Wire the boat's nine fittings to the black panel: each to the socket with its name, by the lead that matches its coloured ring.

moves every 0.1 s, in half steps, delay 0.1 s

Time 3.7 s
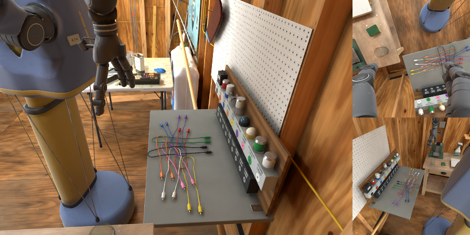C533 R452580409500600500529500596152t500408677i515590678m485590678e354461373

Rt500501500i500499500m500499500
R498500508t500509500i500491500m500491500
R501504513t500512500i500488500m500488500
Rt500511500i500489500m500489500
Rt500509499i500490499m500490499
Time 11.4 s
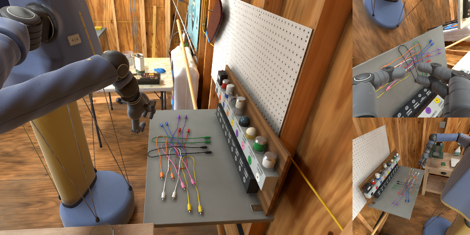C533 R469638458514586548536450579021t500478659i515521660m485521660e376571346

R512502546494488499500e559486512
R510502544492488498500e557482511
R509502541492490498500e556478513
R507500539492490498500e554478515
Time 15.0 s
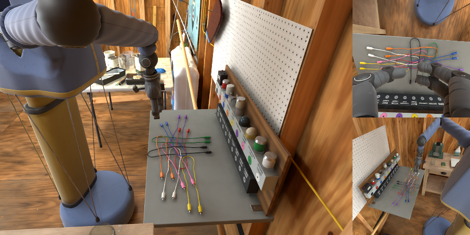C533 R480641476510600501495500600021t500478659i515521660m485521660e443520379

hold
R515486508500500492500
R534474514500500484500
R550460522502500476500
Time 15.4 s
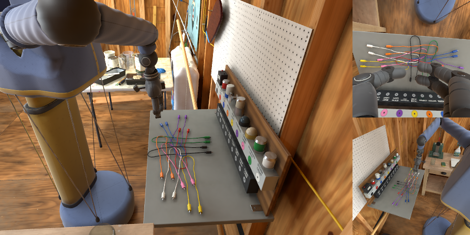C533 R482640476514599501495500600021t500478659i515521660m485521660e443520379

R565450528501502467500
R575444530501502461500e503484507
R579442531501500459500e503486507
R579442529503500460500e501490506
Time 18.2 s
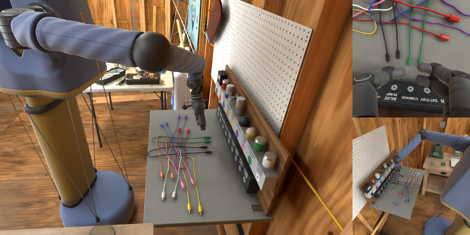C533 R540684508519598494497507600021t500478659i515521660m485521660e480552423

R547552536498500518500
R531532526498500510500
R516512512499500504500
hold
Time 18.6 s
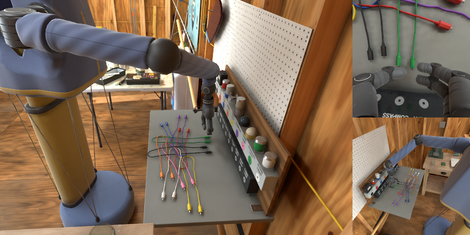C533 R549695515506600492496508600021t500478659i515521660m485521660e487561442

hold
hold
R499498504
hold
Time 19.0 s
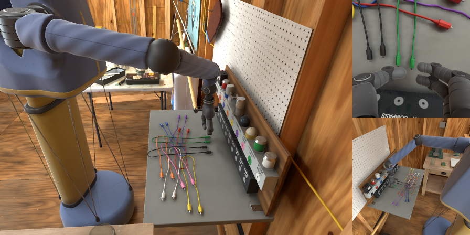C533 R549695514506600493496508600021t500478659i515521660m485521660e487561443

R500498502
hold
R500498502
hold
hold
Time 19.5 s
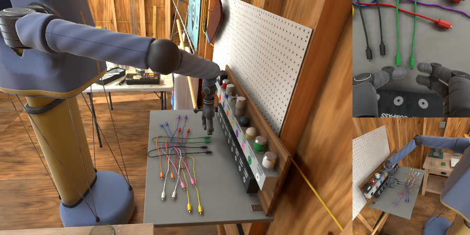C533 R550695515506600493496508600021t500478659i515521660m485521660e487561443

R489522502492502500500
R481544502485504501500
R483548504487502501500
R491536504492502500500
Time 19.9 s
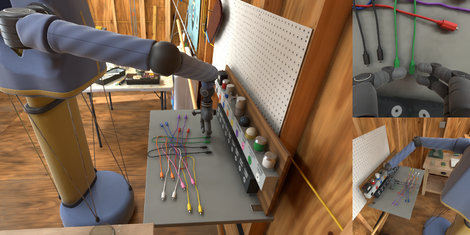C533 R547701514505599486498514599021t500478659i515521660m485521660e488565448

R493530503
R496524499
R498514500
hold
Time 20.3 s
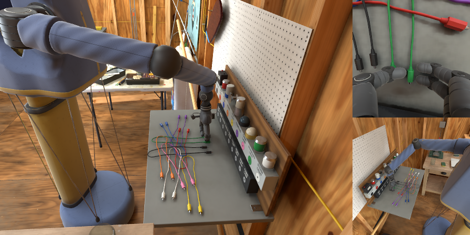C533 R547707514505599484499516599020t500478658i515521659m485521660e488569451

hold
R496504501t500506500i500497501m500495500e501500504
R496502501
R496500501i500497501
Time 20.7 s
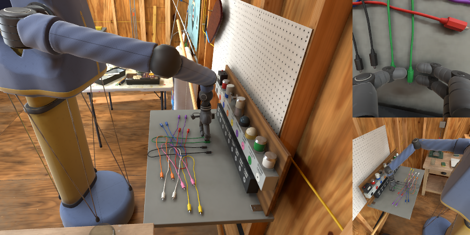C533 R547707514505599484499516599016t500480658i515519659m485519660e489569452

Rt500504501i500496501m500495500
Ri500496501m500495500
Rt500498500i500496500m500500501
Rt500497500i500495500m500501500
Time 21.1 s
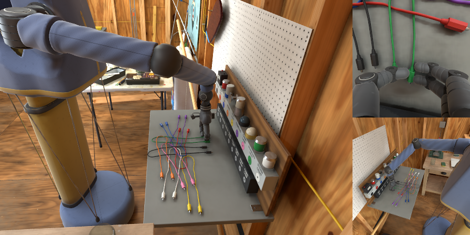C533 R546706514505598483498517599008t500484659i515515660m485515660e489568452

Ri500495500
Ri500495500
Ri500495500
Rt500504499i500499499m500497499
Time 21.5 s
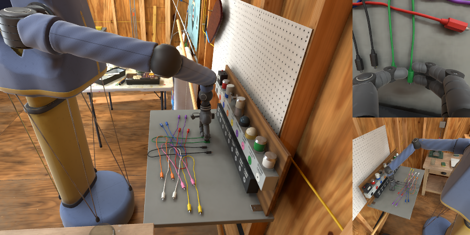C533 R546707514505598483498517599009t500481658i515510660m485516660e489568452

hold
Ri500500499m500496499
Rt500503499i500498499
Rt500503499
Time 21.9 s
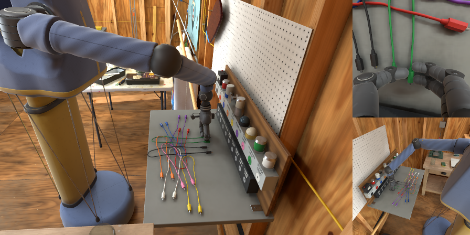C533 R546707514505598483498517599007t500483658i515510660m485515660e489568452

hold
hold
hold
R498484501502500500500
R497466505506496499500
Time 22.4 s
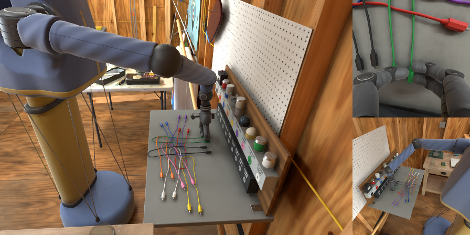C533 R546707514505598483498517599007t500483658i515510660m485514660e489568452

R492454519514480501500
R482454535520462503500
R471468555516442502500t500504499i500497499m500497499
R465484570510426502500e507476514
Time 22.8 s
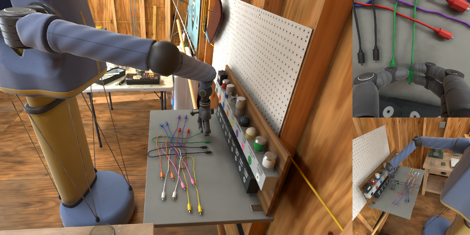C533 R544699518506600493483508598006t500484658i515510660m485514660e487563444

R465494580505420503500t500505498i500496498m500496498e513474540
R465498580503420503500t500505497i500495497e512478544
R466500576502420500500t500506497m500495498e511480548
R465508570502426500500i500494497e512486554
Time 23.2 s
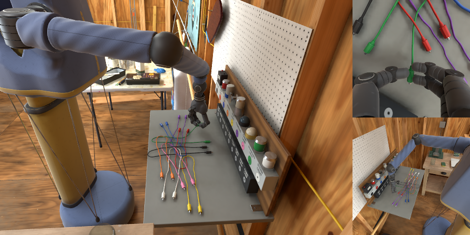C533 R537697534505600501432502573005t500484659i515510660m485514660e490557451

R473520553501444502500
R482538535501464502500t500507496i500493497m500494497
R492538519502482500500
R496528507t500509495i500493496m500493496
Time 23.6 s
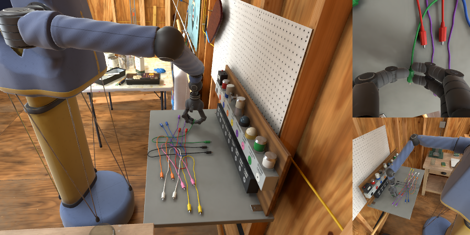C533 R532703546502600504407501537005t500484659i515510660m485514660e492557461

R498514501
Ri500492495m500492496
hold
R498500501t500510494i500491495m500491496
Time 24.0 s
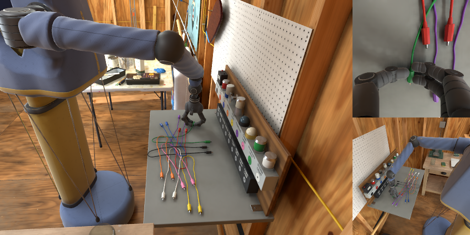C533 R531706547502600505406500534005t500484659i515509660m485513660e492559462

hold
Rt500511494
R500498502t500510495i500493496m500492496
Rt500503497i500500498m500498498
R498496501t500496499i500509499m500505499
Rt500493500i500511500m500507500
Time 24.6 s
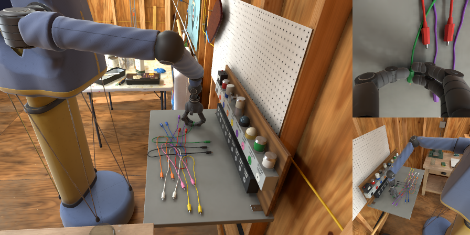C533 R531706547502600505406500535005t500484658i515510660m485514660e491559462

Rt500492501i500512500m500508500
R500498502t500495501i500506501m500505501
R500496502t500499500i500502500m500502500
hold
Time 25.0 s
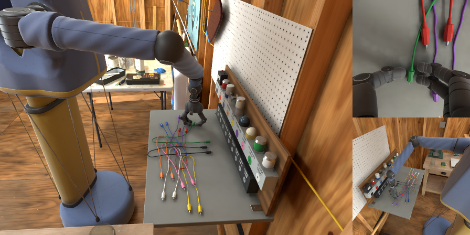C533 R531706547502600505406500535022t500477659i515521660m485521660e491559462

R500486502i500499500m500499500
R498468501t500501500
R499446494500504500500i500499500
R503426480500512500500e499454471
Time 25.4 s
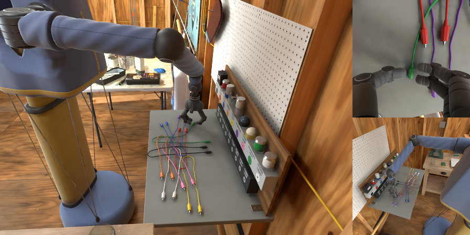C533 R531702546502600505406501535020t500478658i515521660m485520660e491557461

R511422453500530502500
R516438422500552502500
R520458398500566502500
R523478386501570502500
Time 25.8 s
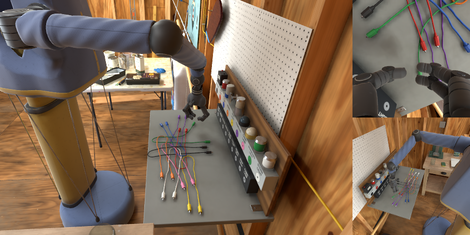C533 R534687533504600504421501561019t500478658i515520660m485520660e489548449

R525496387501572502500t500499500i500501500m500501500e471518413
R524510389500574502500e469524423
R522522398500570502500e470532433
R518530408500562502500e474540445
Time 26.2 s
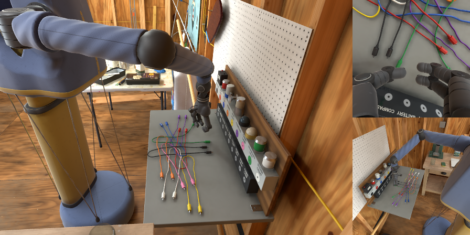C533 R539687508504600503465499594021t500478658i515521660m485521660e482551428

R515528426500548500500e476534455
R510522449500534500500
R504512472500520500500
R500506490498508500500
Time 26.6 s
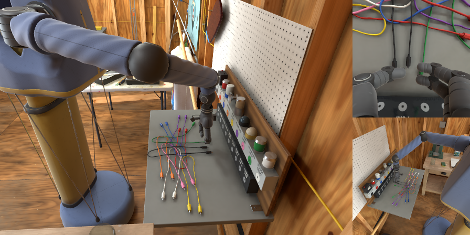C533 R542693493504600502497498600021t500477658i515521660m485521660e477558418

R500498500
hold
hold
hold
hold
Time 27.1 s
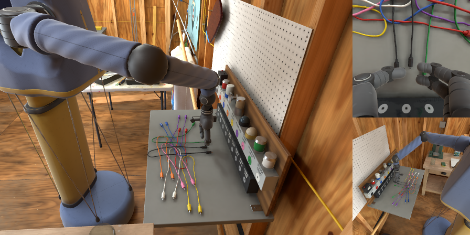C533 R542694492505600502499498600021t500477658i515521660m485521660e477559417

R498496501
hold
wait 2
R491522502502500499500
R483544502504502499500
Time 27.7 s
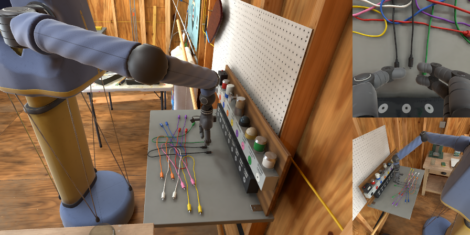C533 R542694492505600502499498600021t500477658i515521660m485521660e477559417

R481548502
R489536504
R493532504
R497526505e499520504
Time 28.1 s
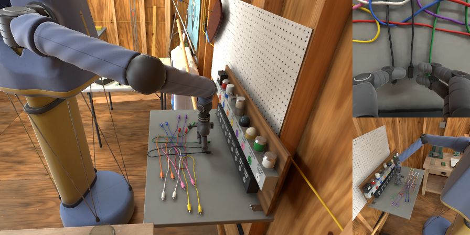C533 R539704492505600503499497600021t500477658i515521660m485521660e475566416

R499512504e500510502
Re500502500
hold
R498500501
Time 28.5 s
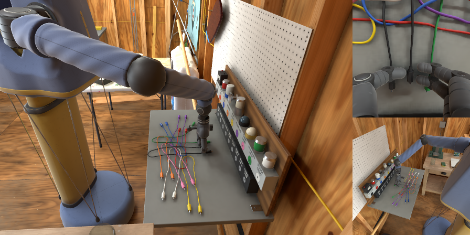C533 R539707493505600504499496600021t500478658i515521660m485521660e475568417

hold
hold
R498498501502500500500t500505500i500495500m500495500
hold
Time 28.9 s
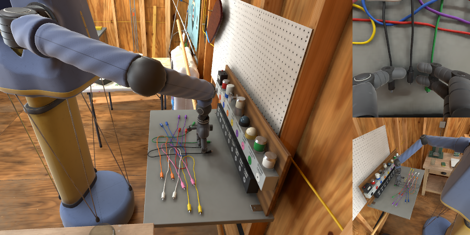C533 R539707493505600504499496600021t500478658i515521660m485521660e475568417

Ri500495500m500495500
Rt500503500i500495500m500495500
Rt500503500i500495500m500495500
Ri500495500m500495500
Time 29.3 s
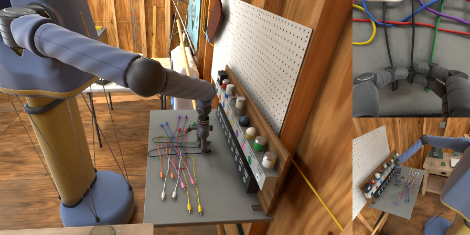C533 R539707492505600504500496600010t500482658i515515660m485515660e475568416

Rt500498500i500495500m500501500
Ri500495500
Ri500498500
Rt500508497i500495497m500493497
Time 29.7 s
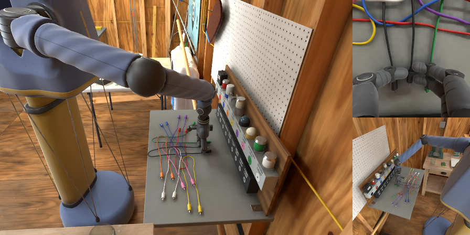C533 R539707493505600504499496600009t500481658i515510660m485515660e475568416

R498498501t500516492i500491494m500486494
Rt500518490i500488492m500484492
Rt500517490
Ri500487492m500485492
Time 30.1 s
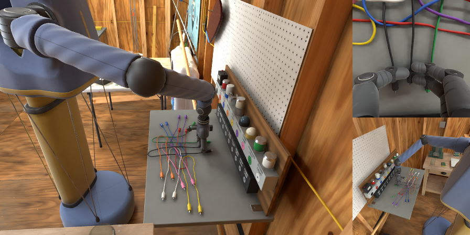C533 R539707492505600504500496600004t500484658i515509659m485513660e475568416

Rt500517489m500484492
R500484502t500518488i500487492
R499464504498500500500i500486492m500483491
R494440515496500499500t500519488e509462506
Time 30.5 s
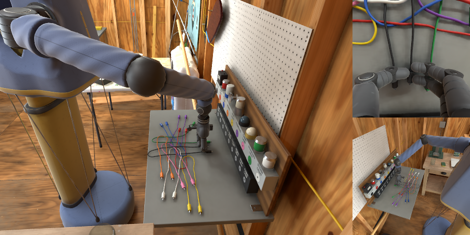C533 R539705492505600504500496600004t500485658i515509659m485513660e475568416

R487424530496500499500e510450509
R470436565496498499500t500520487i500485491m500482490
R456462601496496499500
R455480621
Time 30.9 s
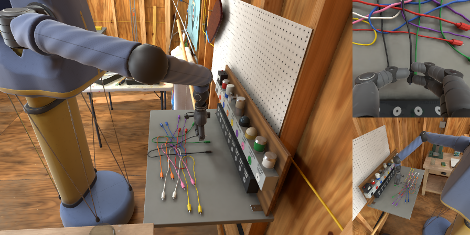C533 R535692503506600502498498600003t500485659i515509660m485513660e477559418

R469482624498496500500e536502582
R516478596500496498500e532492575
R575472557500496498500
R608482521500496498500
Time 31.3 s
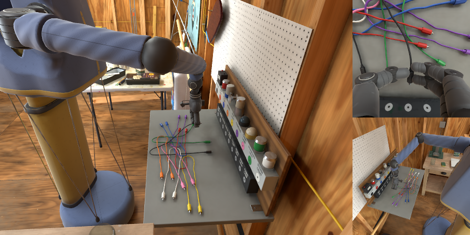C533 R534688525508600501496499600003t500485659i515509660m485513660e485558434

R613502500499496498500
R582530491499496498500e510518544
R547548491
R534542496
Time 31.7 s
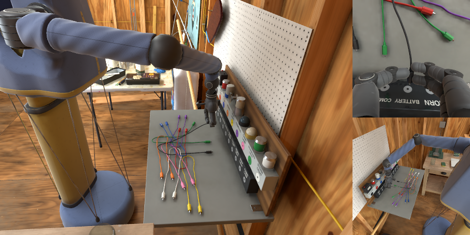C533 R555690525508600501493500600003t500485659i515509660m485513660e488559446

R533524500501500496500
R524506502
R510500500
R500498500
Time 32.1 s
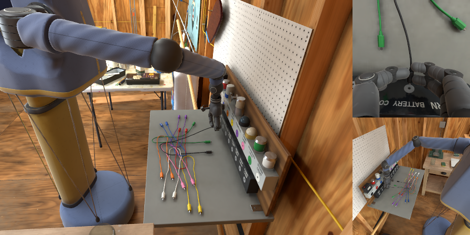C533 R561695525509600501493500600003t500485659i515509660m485513660e489563451

hold
hold
hold
R510498502
